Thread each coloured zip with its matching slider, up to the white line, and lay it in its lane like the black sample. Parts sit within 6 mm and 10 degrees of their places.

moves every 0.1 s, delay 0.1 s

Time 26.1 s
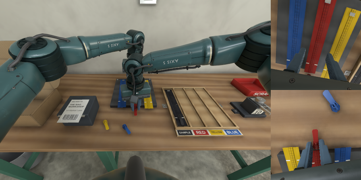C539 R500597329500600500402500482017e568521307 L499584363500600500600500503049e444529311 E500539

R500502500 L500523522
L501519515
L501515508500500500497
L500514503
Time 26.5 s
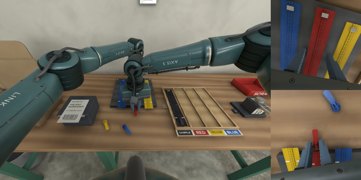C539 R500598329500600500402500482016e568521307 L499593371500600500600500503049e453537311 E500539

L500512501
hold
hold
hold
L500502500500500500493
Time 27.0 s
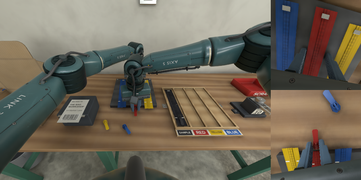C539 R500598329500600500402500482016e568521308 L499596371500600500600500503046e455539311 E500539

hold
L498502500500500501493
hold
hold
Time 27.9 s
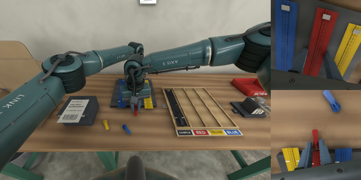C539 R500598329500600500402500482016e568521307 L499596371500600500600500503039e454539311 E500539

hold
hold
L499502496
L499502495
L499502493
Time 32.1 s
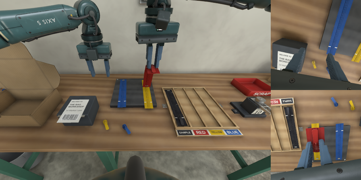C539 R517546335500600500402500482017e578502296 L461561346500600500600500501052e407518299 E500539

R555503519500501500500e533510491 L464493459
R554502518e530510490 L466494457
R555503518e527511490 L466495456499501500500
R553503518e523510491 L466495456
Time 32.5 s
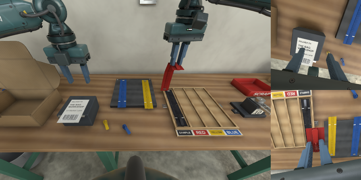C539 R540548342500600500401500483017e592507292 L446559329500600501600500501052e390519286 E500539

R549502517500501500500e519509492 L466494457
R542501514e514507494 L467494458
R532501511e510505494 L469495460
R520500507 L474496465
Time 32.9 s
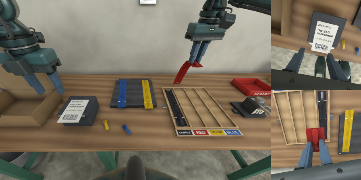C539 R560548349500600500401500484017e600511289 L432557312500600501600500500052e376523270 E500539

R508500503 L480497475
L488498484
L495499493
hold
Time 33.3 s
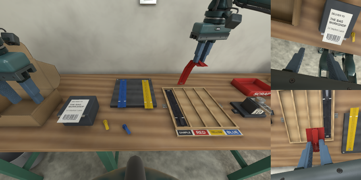C539 R563549350500600500401500484017e602511288 L425556302500600500600500500052e370528259 E500539

hold
hold
hold
R498511496
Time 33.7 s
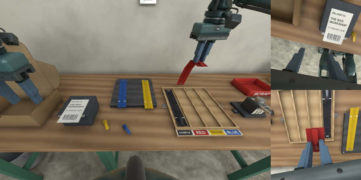C539 R563549350500600500401500484017e601511288 L425555302500600500600500500052e370528259 E500539

R498522490500499500500
R499529480
R500529471
R500530465
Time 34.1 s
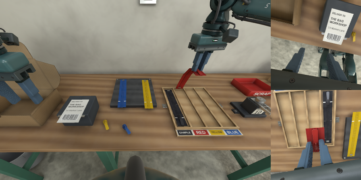C539 R562557344500600501401501483017e606514286 L425556302500600500600500500052e370528259 E500539

R501532463
R501535466
R501538470e516512485
R500542475
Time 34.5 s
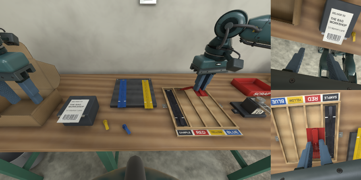C539 R562571330500600501401500483017e616521278 L425555302500600500600500500052e370528259 E500539

R500544480
R501545486
R502541491500501500500
R502533495
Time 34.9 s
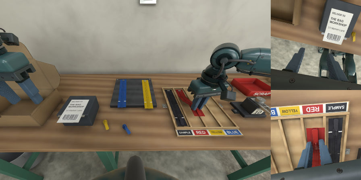C539 R562589322500600500401500483017e620527275 L425556302500600500600500500052e370528259 E500539

R502525497
R502513499
R501504499
R500500500
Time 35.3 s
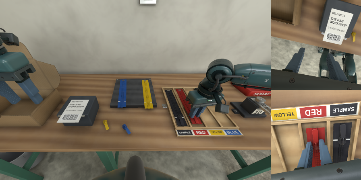C539 R563598321500600500401500484017e622531275 L425556302500600500600500500052e370528259 E500539

hold
hold
hold
R500502498
R501505496500500500510
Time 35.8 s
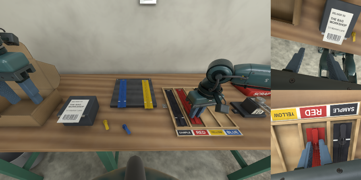C539 R563598321500600500401500484017e622531275 L425556302500600500600500500052e370528259 E500539

R501504496500500500509
hold
R500500500
R500498500
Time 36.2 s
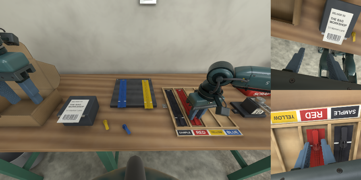C539 R563599319500600501401500484026e622532274 L425556302500600500600500500052e370528259 E500539

R500488500
R499475500500500500509e498488498
R494465500500499500500
R487463499500498500500
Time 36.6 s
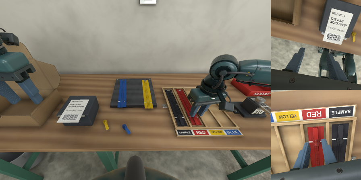C539 R563593319500600501401500484032e622530273 L425555302500600500600500500052e370528259 E500539

R474470498500497500500
R463479498500495499500
R452488498499493499500
R447494498499492500500e465483532
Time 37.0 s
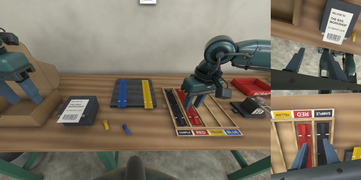C539 R553582319500600501402500479035e617523279 L425555302500600500600500500052e370528259 E500539

R444497498500492501500e461483531
R444497497500492500500
R444496497500492500500
R444496498500492501500
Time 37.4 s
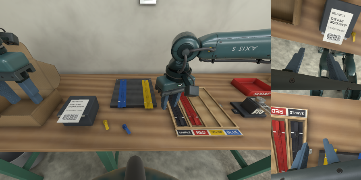C539 R528580318501600500406501467035e600517292 L425555302500600500600500500052e370528259 E500539

R445497498500493501500e452492521
R444497497500492500500
R445496497500492500500
R444496498500492501500
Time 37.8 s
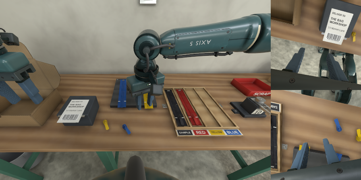C539 R504578317501600500410501456035e580514302 L425556302500600500600500500052e370528259 E500539

R445496498500492501500
R445497497500492501500e447499504
R450501497500493500500
R457506498501494500500
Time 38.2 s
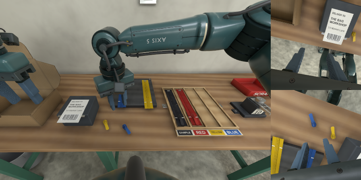C539 R482577316500600499416500446035e558514306 L425556302500600500600500500052e370528259 E500539

R467513499501495501500
R478518500500497501500
R487523501500498501500
R492527500
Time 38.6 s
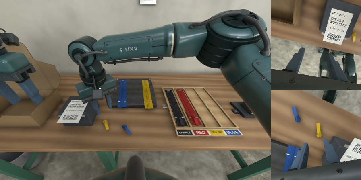C539 R469582315500600499419500442035e543517306 L425556302500600500600500500052e370528259 E500539

R496527500
R499522500
R500513501
R501505500
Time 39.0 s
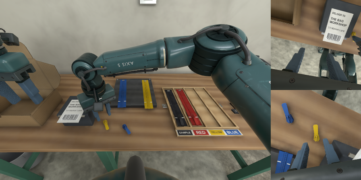C539 R467593315500600500419500441035e541523307 L425556302500600500600500500052e370528259 E500539

hold
hold
hold
R499506500500500500490
R499513499
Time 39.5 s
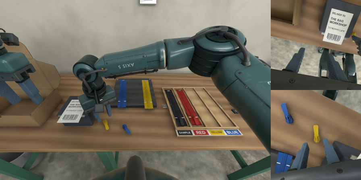C539 R468593315500600500419500441035e541524307 L425556302500600500600500500052e370528259 E500539

R500515498
R500512499
R500511500
R500510500
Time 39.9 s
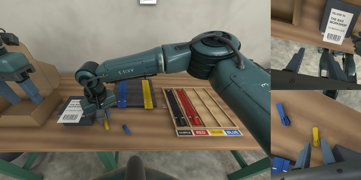C539 R467598315500600500419500441025e540526308 L425556302500600500600500500052e370528259 E500539

R500506500
hold
hold
hold
R500500500500499500497
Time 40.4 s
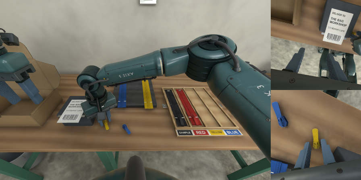C539 R467601315500600500419500441025e540528308 L425556302500600500600500500052e370528259 E500539

hold
R500500500500500500497
hold
R500500500500500500497
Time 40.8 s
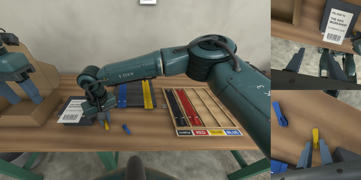C539 R467601315500600500420500440018e540528308 L425556302500600500600500500052e370528259 E500539

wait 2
R500500500500500500497
R500493500
R500481500e500488497
R503470499500501500500e505481496
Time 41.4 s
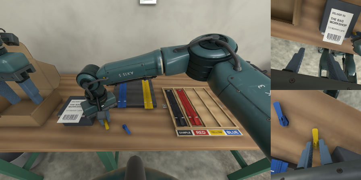C539 R467599315500600500420500440017e540527308 L425556302500600500600500500052e370528259 E500539

R509463498500502500500
R519463496500504500500
R530469494500506500500
R540477493500508500500
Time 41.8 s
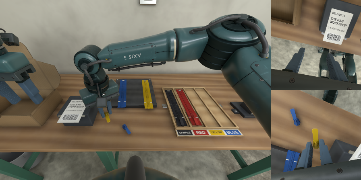C539 R473585314499600500417500444017e545519307 L425556302500600500600500500052e370528259 E500539

R548483491500510499500
R552487490500511499500e550486491
R553489490500511500500e553487487
R554489490499511500500e553491484
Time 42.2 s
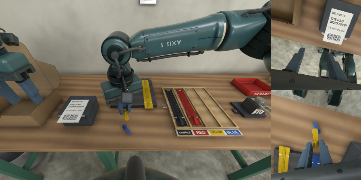C539 R493577310500600501410500456017e564512304 L425555302500600500600500500052e370528259 E500539

R554488491499511500500e552495482
R554488490499511499500e552497478
R554488490500511499500e552499474
R552489490500510500500e549502471
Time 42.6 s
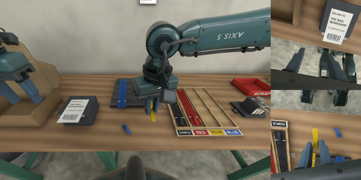C539 R515572306499600500404499471017e587509297 L425555302500600500600500500052e370528259 E500539

R548490491499510500500e545504470
R541491493499508500500
R531493495500506499500
R519496496500504499500
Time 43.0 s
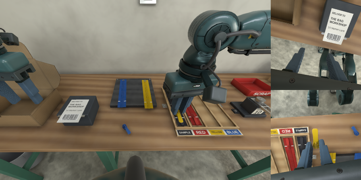C539 R534568303499600500401499483017e605511284 L425555302500600500600500500052e370528259 E500539

hold
R502500500
hold
hold
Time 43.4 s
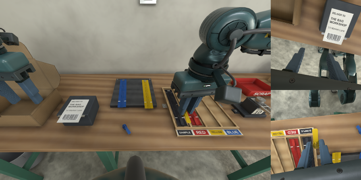C539 R537568302499600500401499486017e610512281 L425555302500600500600500500052e370528259 E500539

B500497500
B499491501
B498483502
B498476502
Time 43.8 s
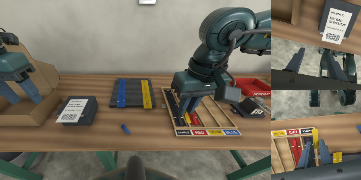C539 R537568302500600500401500486017e609512281 L425556302500600500600500500052e370528259 E500539

B498472502
B498473502
B499479502
B499489501
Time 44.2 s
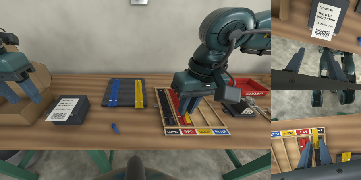C539 R537568302499600500401499486017e608512281 L425555302500600500600500500052e369528259 E500539

hold
hold
hold
hold
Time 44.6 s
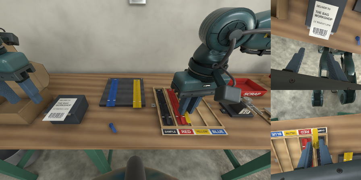C539 R537568302499600500401500486017e610512281 L425555302500600500600500500052e370528259 E500539

hold
R498501501 L501500501
R490505507 L509503509
R481510514 L519505519
R471515521 L528508530
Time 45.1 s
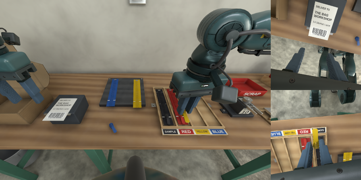C539 R535568303499600500401499486017e608512283 L426556303500600500600500500052e371528260 E500539

R463518525 L534510536
R459520528e458501530 L538511539
R458521529e457503527 L539511541
R458520529e456507525 L540511541
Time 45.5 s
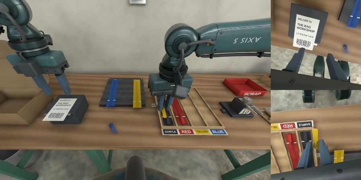C539 R521576313500600500401500486017e594513294 L439559317500600499600500500052e380522275 E500539

R460520527e458510522 L540511541
R467520523501499501500 L540511541
R477521517 L539510541
R487522511 L540510540501501500500
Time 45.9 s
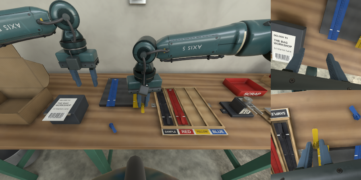C539 R505584323500600500401500485017e577516304 L456564334500600499600500501052e396520291 E500539

R494522507 L540511539e547500527
R498522504 L542513535
R500520503 L543514530
R500512501 L545517523
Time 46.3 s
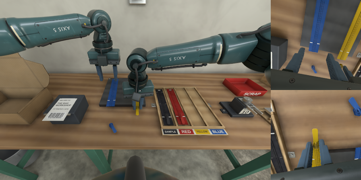C539 R502593327499600500401499485017e572521307 L472568350500600499600500500052e415520303 E500539

L546519517
R500500500 L545520510
L542519505
L534516501
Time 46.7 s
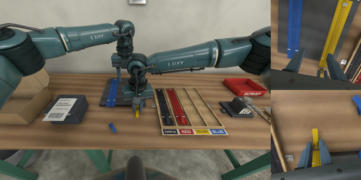C539 R502596327499600500401499485017e572523307 L491576357500600499600500500052e434525309 E500539

L524512499
L513506499
hold
hold
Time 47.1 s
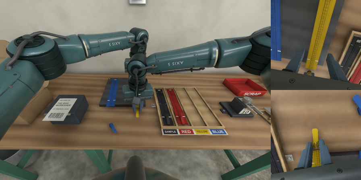C539 R502597327499600500401499485017e572523307 L502581357500600500600500500052e444528310 E500539

hold
L500500500
R500500500500500500493 L500502502500500500495
R500501500 L500509510
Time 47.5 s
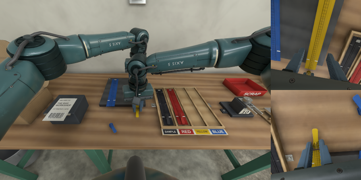C539 R502597327499600500401499485017e572523307 L502581358500600500600500500052e444528310 E500539

R500502500 L500516519
R500503500 L500522524
L500523524
R500500500 L500520518
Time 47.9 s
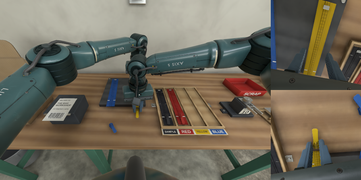C539 R502597327499600500401499485016e572523307 L502588365500600499600500500047e450533311 E500539

L500517510
L500515504
L500513502
L500509501
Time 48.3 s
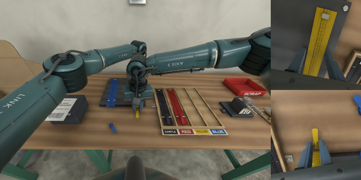C539 R502597327499600500401499485016e572523307 L502595369500600500600500500047e455538311 E500539

hold
L500502500500500500493
hold
L499501500500500500492
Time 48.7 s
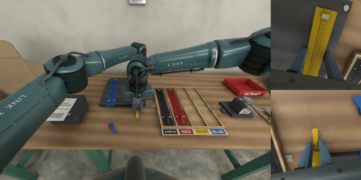C539 R502597327499600500401499485016e572523307 L503596370500600500600500500040e455539311 E500539

hold
hold
L498501497500499501500
L497501495
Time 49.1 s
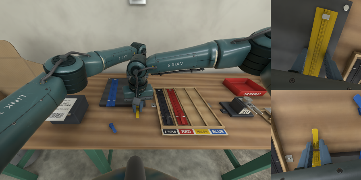C539 R502597327499600500401499485016e572523307 L502596369501600500600499500039e455539311 E500539

hold
L499501497
hold
hold
